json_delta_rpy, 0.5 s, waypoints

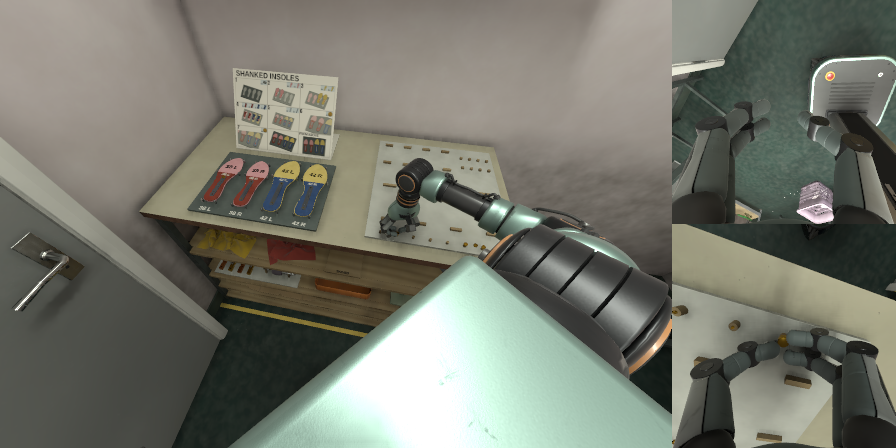R 383 -481 858, 0 0 -100, 46 89 0, 4, tips 0 -13 130, 12 11 131, -12 6 131. L 207 290 774, -3 13 -99, -11 -99 -12, 30, tips 0 24 145, 12 -23 147, -12 -23 147. Base. Head -36 52. Camera 112 -45 1512, 50 -36 -79, -59 -81 0

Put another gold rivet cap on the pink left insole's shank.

{"right": {"position": {"x": -0.3, "y": -0.3, "z": 6.5}, "rotation": {"roll": 0.1, "pitch": 0.1, "yaw": -0.1}, "grip": 0.00, "thumb": {"thumb_x": 0.0, "thumb_y": 2.7, "thumb_z": -0.9}, "index": {"index_x": 0.0, "index_y": -3.0, "index_z": -1.8}, "middle": {"middle_x": 0.0, "middle_y": 0.8, "middle_z": -1.0}}, "left": {"position": {"x": -0.1, "y": -0.2, "z": 0.1}, "thumb": {"thumb_x": 0.0, "thumb_y": -0.5, "thumb_z": -0.5}, "index": {"index_x": 0.0, "index_y": -0.4, "index_z": -0.5}, "middle": {"middle_x": 0.0, "middle_y": -0.4, "middle_z": -0.5}}, "base": {"forward": 0.4, "left": 0.2, "turn_left": 0.0}}
